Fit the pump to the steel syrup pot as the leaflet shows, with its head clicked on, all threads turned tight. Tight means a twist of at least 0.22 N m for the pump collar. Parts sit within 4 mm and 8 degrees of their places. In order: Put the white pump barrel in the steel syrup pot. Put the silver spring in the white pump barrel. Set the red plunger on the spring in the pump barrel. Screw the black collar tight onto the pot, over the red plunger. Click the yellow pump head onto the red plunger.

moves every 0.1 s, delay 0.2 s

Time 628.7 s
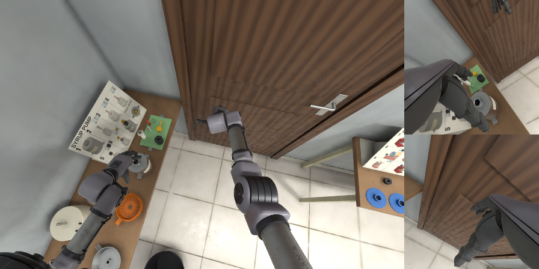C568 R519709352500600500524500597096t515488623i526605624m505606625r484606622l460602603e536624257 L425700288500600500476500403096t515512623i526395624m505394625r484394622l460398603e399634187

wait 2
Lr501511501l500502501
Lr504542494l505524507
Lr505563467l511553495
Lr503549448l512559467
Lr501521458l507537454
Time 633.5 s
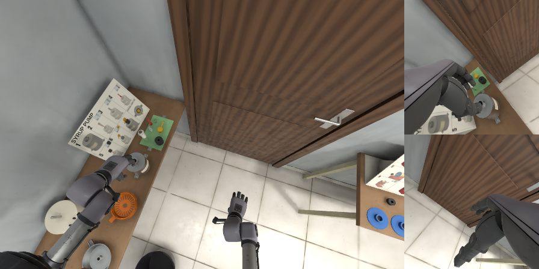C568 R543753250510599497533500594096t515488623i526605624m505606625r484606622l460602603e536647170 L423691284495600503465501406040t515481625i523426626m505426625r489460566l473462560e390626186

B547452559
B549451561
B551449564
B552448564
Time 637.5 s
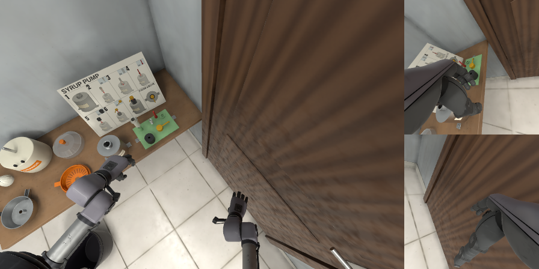C568 R543753250510599497533500594096t515488623i526605624m505606625r484606622l460602603e536647170 L423691284495600503465501406040t515481625i523426626m505426625r489460566l473462560e389626186

hold
L499496510500497500500
R500500500 L497491523500493500500
L496491538500488499500
L495495547500484499500
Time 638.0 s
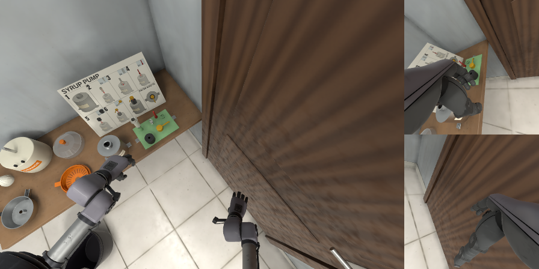C568 R543753250510599497533500594096t515488623i526605624m505606625r484606622l460602603e536647170 L423691286495600502467501406040t515481625i523426626m505426625r489460566l473462560e390626187

L495499552499482499500
L495501554500481499500
L494503557500479499500
L494505555500479499500
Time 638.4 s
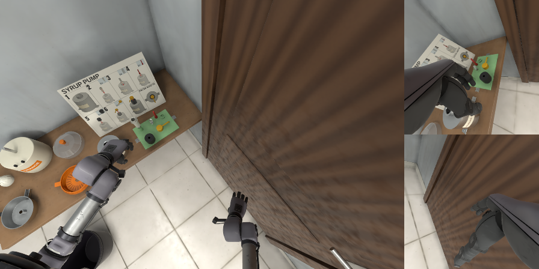C568 R543753250510599497533500594096t515488623i526605624m505606625r484606622l460602603e536647170 L421688303496600501487500401040t515481625i523426626m505426625r489460566l473462560e396637201

L495506555500479499500
L494507554501479499500
L495509552501481500500
L495510548500484500500
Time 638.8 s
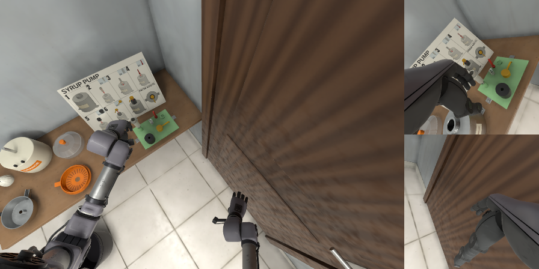C568 R543753250510599497533500594096t515488623i526605624m505606625r484606622l460602603e536647170 L418690327499600499516499401040t515481625i523426626m505426625r489460566l473462560e410646222

L497510537500488500500
L497508525501492500500
L498506513
L499502504501498501500
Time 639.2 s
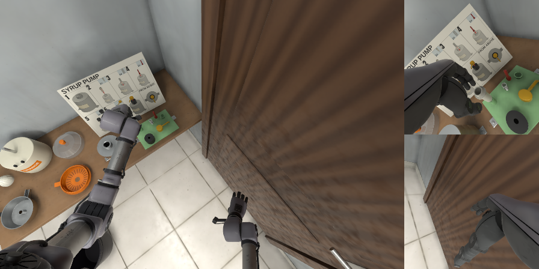C568 R543753250510599497533499594096t515488623i526605624m505606625r484606622l460602603e536647170 L417694346501600499539499408040t515481625i523426626m505426625r489460566l473462560e421647242

hold
L500501499500500500500
hold
hold
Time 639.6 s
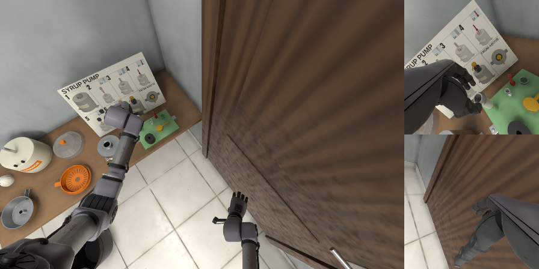C568 R543753250510599497533500594096t515488623i526605624m505606625r484606622l460602603e536647170 L416695349500600500543500410040t515481625i523426626m505426625r489460566l473462560e424647245

L500505499t500498500i500503500m500502500
L501510498t500494500i499506500m500505500
L501513498m500505500
L500511499t500495500i499506500m500505500
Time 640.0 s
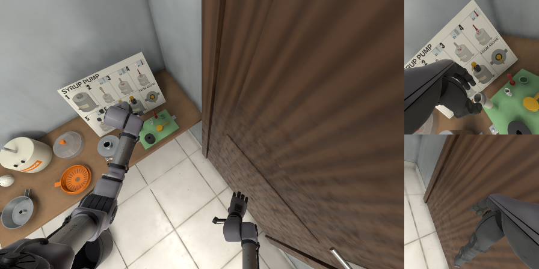C568 R543753250510599497533500594096t515488623i526605624m505606625r484606622l460602603e536647170 L416696349500600500542500409039t515480625i523426626m505426625r489460566l473462560e423647245

L500507499t500496500i499506500m500505500
L500502500t500496500i499506500m500505500
Lt500495500i499506500m500505500
Lt499500500i499506500m500502500
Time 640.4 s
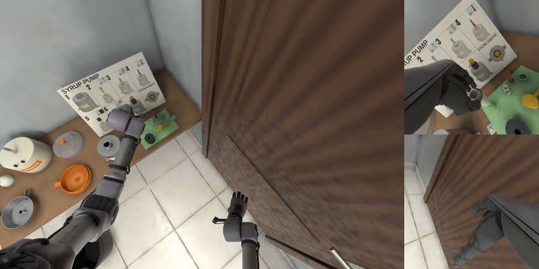C568 R543753250510599497533500594096t515488623i526605624m505606625r484606622l460602603e536647170 L416700349500600500542500409025t515474625i522434626m505433625r489460566l473462560e424647245

Lt500497499i500503499m500502499
L500499499t501489497i500505498m500504498r500500498l500500499
L500490500t502482495i500506497m500507497r500500497l500500497
L500479500t502481494i499508497m500508496r500500497
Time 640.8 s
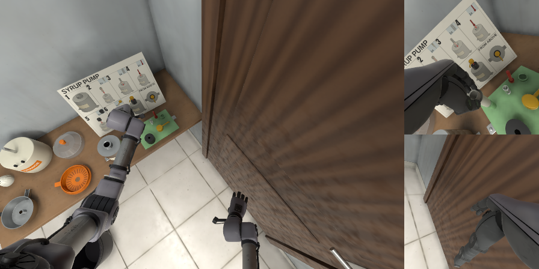C568 R543753250510599497533500594096t515488623i526605624m505606625r484606622l460602603e536647170 L416700349500600500542500409022t514474625i522439626m505436626r489460566l473462560e424647245

L500472500i499509497m500509497r500500497l500500497
L498471497i499510497m500510496r500500497l500500498
L492471490499498500500t502483495r500500497l500500498
L484470482499496500500r500500497l500500498
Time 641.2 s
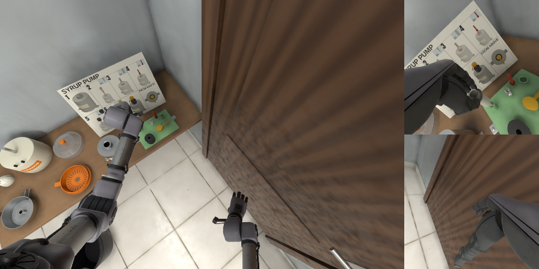C568 R543753250510600497533500594096t515488623i526605624m505606625r484606622l460602603e536647170 L416693349500600500542500409020t515471624i522438626m505435625r489460563l473462556e423647244

L476468474500495500500
L470468468500494500500r500499497l500499498
L467469464500493500500
L466471462500493500500
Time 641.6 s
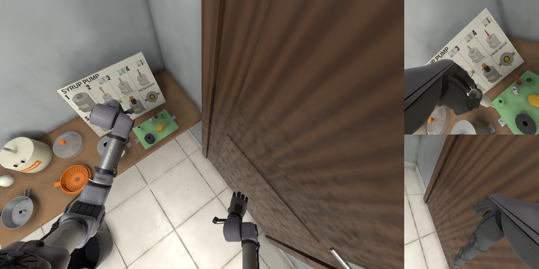C568 R543753250510600497533500594096t515488623i526605624m505606625r484606622l460602603e536647170 L410680342500600500547500411020t515471624i522437626m505435626r489460559l473462554e413645239

L467477464499493500500r500499499l500499499
L468482465499494500500
L474492472499496499500
L482500479500497499500r500498499l500499499
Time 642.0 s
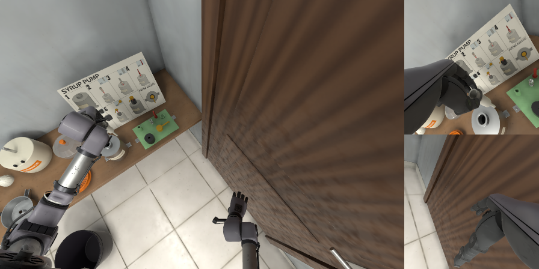C568 R543753250509600497533500594096t515488623i526605624m505606625r484606622l460602603e536647170 L396668326500600501555501417020t515471624i522437626m505435626r488459557l473461552e386632227

L491503489
L497502496
L500500500499500500500
hold
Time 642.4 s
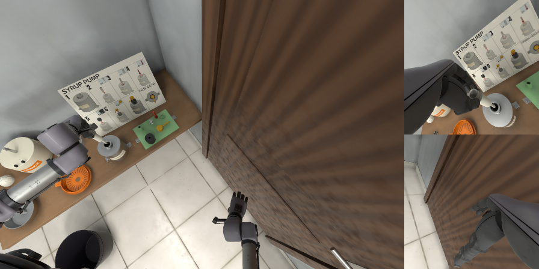C568 R543753250509600497533500594096t515488623i526605624m505606625r484606622l460602603e536647170 L388667317500600501559501419020t515471624i522437626m505435626r488457556l472460551e365607224

hold
L500501499501500501500
L500502499502500503500
L500506499
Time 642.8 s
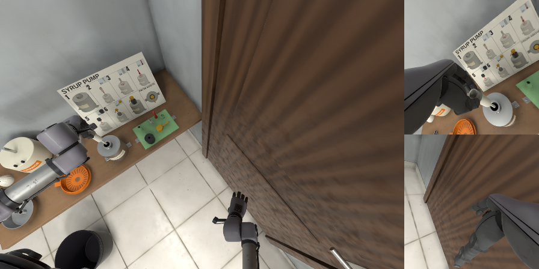C568 R543753250510599497533500594096t515488623i526605624m505606625r484606622l460602603e536647170 L388667317500600500559500419020t515471624i522437626m505435626r488457555l472460551e364606224

L501511500501500502500
L500520500
L501528500
L501528500
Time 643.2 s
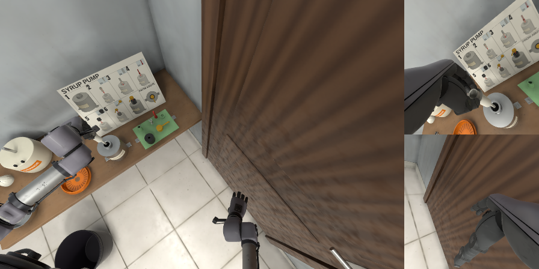C568 R543753250510599497533500594096t515488623i526605624m505606625r484606622l460602603e536647170 L388669317497600502559503419020t515471624i522437626m505435626r488457555l472460551e370615221

L500524500
L499519500
L499517499
L500515500
